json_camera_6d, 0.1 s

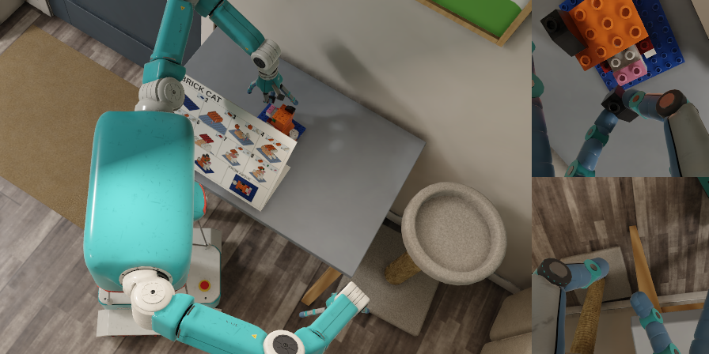R 199 400 1652, -11 39 91, -8 -92 38, 29, tips 0 -21 123, 96 0 109, 0 21 123, -96 0 108. L 18 -262 1848, 8 46 88, -35 85 -41, 10, tips 0 12 123, 85 0 118, 0 -12 123, -76 0 121. Base. Camera 1732, 11 -39 -92
{"right": {"position": [0.199, 0.400, 1.652], "rotation": [-0.991, 0.030, -0.131, -0.078, -0.920, 0.384], "gripper": 0.029, "thumb": [0.000, -0.021, 0.123], "index": [0.096, 0.000, 0.109], "middle": [0.000, 0.021, 0.123], "ring": [-0.096, 0.000, 0.108]}, "left": {"position": [0.018, -0.262, 1.848], "rotation": [0.935, 0.274, -0.227, -0.346, 0.845, -0.407], "gripper": 0.010, "thumb": [0.000, 0.012, 0.123], "index": [0.085, 0.000, 0.118], "middle": [0.000, -0.012, 0.123], "ring": [-0.076, 0.000, 0.121]}, "base": [0.000, 0.000, 0.000]}

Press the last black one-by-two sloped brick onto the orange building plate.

{"right": {"position": [0.199, 0.400, 1.652], "rotation": [-0.991, 0.029, -0.132, -0.078, -0.920, 0.384], "gripper": 0.030, "thumb": [0.000, -0.021, 0.123], "index": [0.096, 0.000, 0.109], "middle": [0.000, 0.022, 0.123], "ring": [-0.096, 0.000, 0.108]}, "left": {"position": [0.044, -0.224, 1.822], "rotation": [0.861, 0.410, -0.300, -0.503, 0.771, -0.390], "gripper": 0.000, "thumb": [0.000, -0.002, 0.116], "index": [0.085, 0.000, 0.118], "middle": [0.000, 0.006, 0.113], "ring": [-0.076, 0.000, 0.121]}, "base": [0.000, 0.000, 0.000]}
